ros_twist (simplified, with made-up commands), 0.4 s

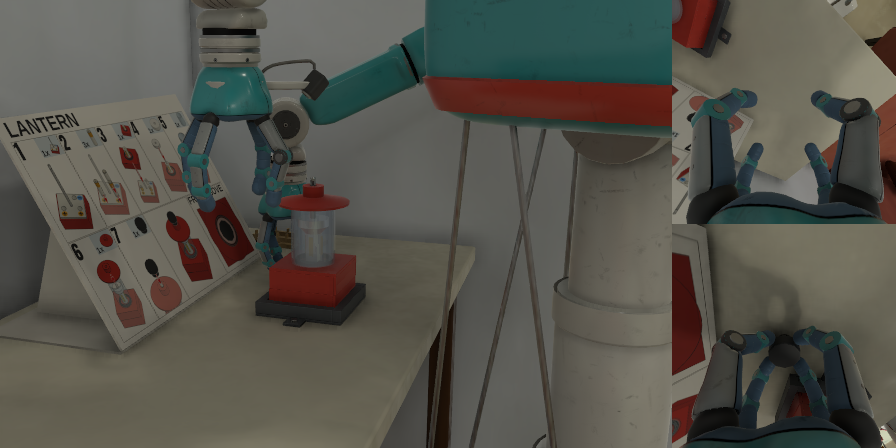R 521 -80 23, 1 -1 -100, -98 20 -1, 32, tips 0 -22 123, 23 0 123, 0 24 123, -22 0 123. L 330 208 203, 0 0 -100, -98 -20 0, 76, tips 0 45 123, 45 0 123, 0 -45 123, -45 0 123. Base. Camera -231 739 357, 61 -76 -24, -78 -63 0

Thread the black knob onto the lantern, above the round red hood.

right_twist: {linear: {x: -0.001, y: 0.001, z: 0.004}, angular: {x: 0.00, y: 0.00, z: 0.00}}
right_gripper: {position: 0.013}
right_thumb: {thumb_x: 0.000, thumb_y: 0.026, thumb_z: -0.013}
right_index: {index_x: -0.038, index_y: 0.000, index_z: -0.019}
right_middle: {middle_x: 0.000, middle_y: -0.038, middle_z: -0.018}
right_ring: {ring_x: 0.038, ring_y: 0.000, ring_z: -0.020}
left_twist: {linear: {x: 0.000, y: 0.000, z: 0.000}, angular: {x: 0.00, y: 0.00, z: 0.00}}
left_gripper: {position: 0.077}
left_thumb: {thumb_x: 0.000, thumb_y: 0.000, thumb_z: 0.000}
left_index: {index_x: 0.000, index_y: 0.000, index_z: 0.000}
left_middle: {middle_x: 0.000, middle_y: 0.000, middle_z: 0.000}
left_ring: {ring_x: 0.000, ring_y: 0.000, ring_z: 0.000}
cmd_vel: {linear: {x: 0.000, y: 0.000}, angular: {z: 0.000}}
